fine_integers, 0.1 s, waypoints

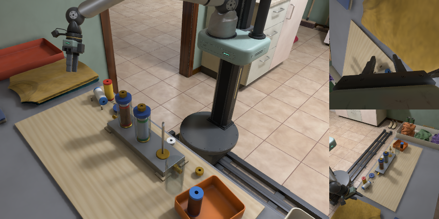R 781 -247 112, 42 29 -86, -64 -58 -51, 48. Base. Camera 1177 746 688, -54 -56 -63, -72 69 1
78060,-24698,11161,-24163,11045,-3779,4832,0,0,0

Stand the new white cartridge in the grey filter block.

77320,-23301,10661,-23045,12290,-2621,4832,3,-47,0
